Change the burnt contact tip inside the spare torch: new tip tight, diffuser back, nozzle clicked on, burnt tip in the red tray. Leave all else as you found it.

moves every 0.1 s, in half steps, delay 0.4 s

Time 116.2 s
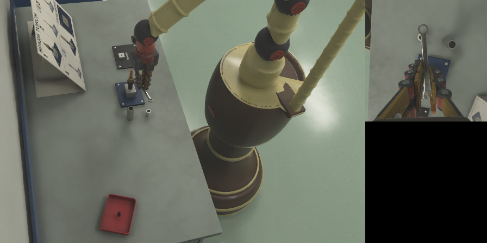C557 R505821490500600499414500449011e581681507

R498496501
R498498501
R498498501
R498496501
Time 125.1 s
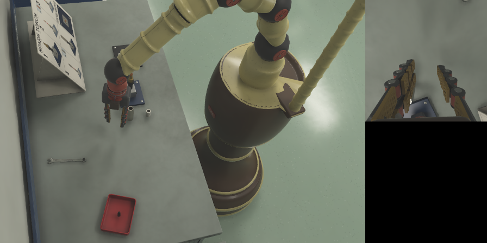C557 R488832460499600500404499527040e564692492

R560500546502568496500
R541500533503546498500
R520498515502524499500
R509498506
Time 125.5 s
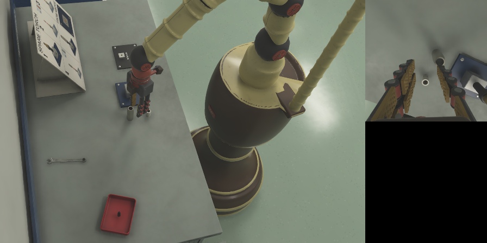C557 R507831473499600499446500584040e576685500

hold
hold
R501522502
R501546502
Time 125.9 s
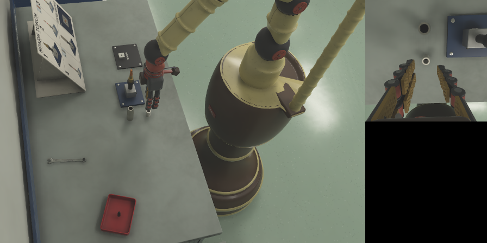C557 R514832479500600500473500596040e580684502

R502556503
R501548502
R504542502
R504538502
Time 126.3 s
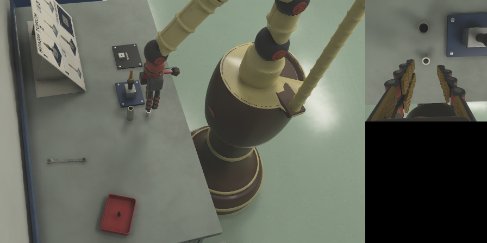C557 R514835479500600500473500596040e576686500

R501534502
R501530502
R501518502
hold
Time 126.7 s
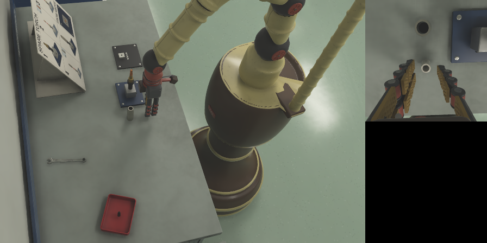C557 R514846479501600500473500596040e570691498

hold
R501496502500500500473
hold
R501498502
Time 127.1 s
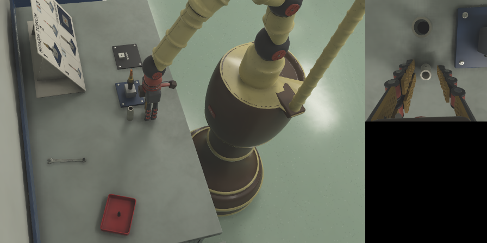C557 R514852479500600500473500596040e567694497

hold
hold
hold
hold
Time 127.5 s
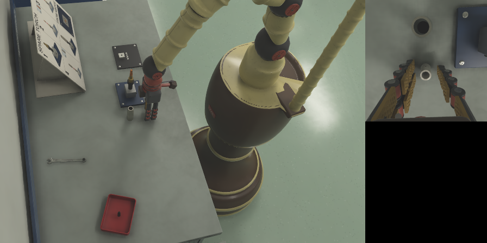C557 R514852479500600500473500596037e567694497

hold
R501496502500500500494
hold
hold
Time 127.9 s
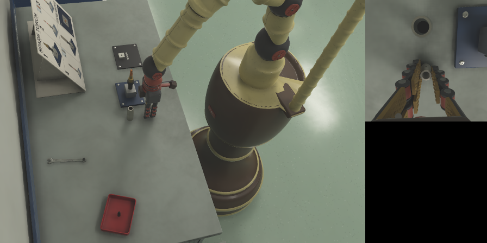C557 R514852479500600500473500596017e567694497

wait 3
R499468503
R497436507
R490404514
R484388523
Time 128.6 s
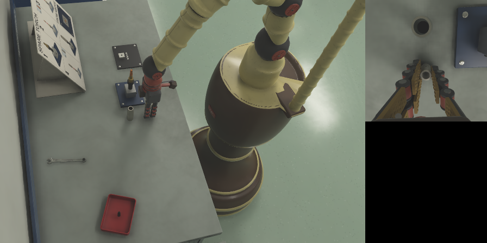C557 R514852479500600500473500596017e567694497

R477378530
R472382533
R472392533
R472406533
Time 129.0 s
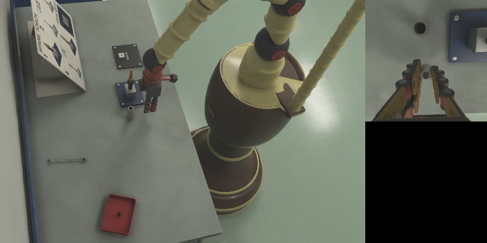C557 R513837481500600500472500596017e577685502

R466428542
R456452553
R451480560
R453498558
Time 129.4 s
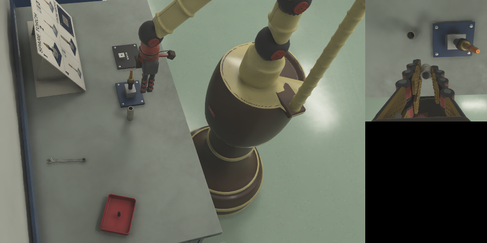C557 R507814488500600500473500596017e587678508

R469510543
R483512526
R497508509
hold
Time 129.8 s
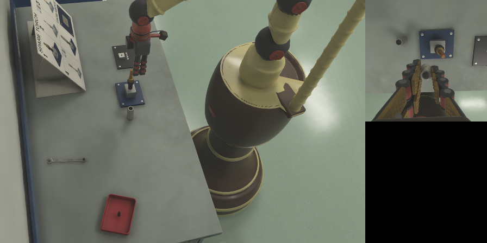C557 R498806499501600500473501596017e582678511

hold
hold
hold
hold
